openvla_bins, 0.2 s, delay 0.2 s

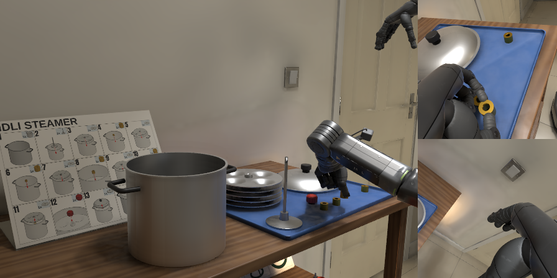R 600 -301 1331, 0 98 18, -64 -14 76, 96, tips 15 -12 123, 21 106 124, 4 106 125, -13 107 122, -28 104 102. L 375 157 1142, 34 93 14, -9 18 -98, 8, tips 17 -31 106, 18 -63 108, 6 -45 63, -10 -43 56, -22 -41 51. Base. Camera 403, 0 -98 -18

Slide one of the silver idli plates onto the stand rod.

128 128 128 128 128 128 255 128 128 128 128 128 128 128 128 128 128 128 128 128 128 128 138 133 138 129 152 132 0 128 128 128 128 128 128 128 128 128 128 128 128 128 128 128 128 128 128
